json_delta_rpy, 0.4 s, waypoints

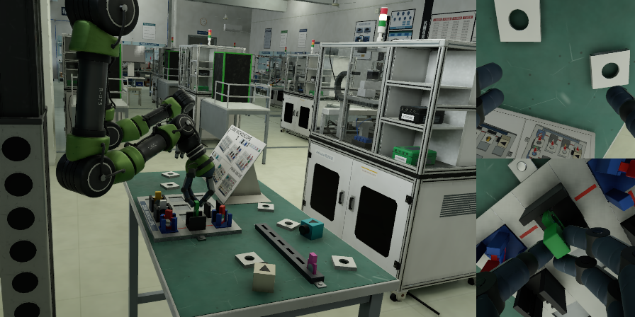R 367 -82 88, -1 2 -100, -86 50 2, 2, tips 0 -9 146, 12 14 147, -12 5 145. L 406 412 129, 0 0 -100, -17 98 0, 85, tips 0 51 146, 12 -51 146, -12 -51 147. Base. Camera 16 -1213 530, 38 89 -24, 93 -37 7

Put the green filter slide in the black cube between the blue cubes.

{"right": {"position": {"x": 0.0, "y": 0.4, "z": -21.8}, "grip": 0.00, "thumb": {"thumb_x": 0.0, "thumb_y": 4.2, "thumb_z": -1.5}, "index": {"index_x": 0.0, "index_y": -7.1, "index_z": -2.1}, "middle": {"middle_x": 0.0, "middle_y": -0.5, "middle_z": 0.0}}, "left": {"thumb": {"thumb_x": 0.0, "thumb_y": 0.2, "thumb_z": 0.0}, "index": {"index_x": 0.0, "index_y": 0.5, "index_z": 0.6}, "middle": {"middle_x": 0.0, "middle_y": 0.6, "middle_z": 0.4}}, "base": {"forward": -0.2, "left": -0.1, "turn_left": 0.0}}
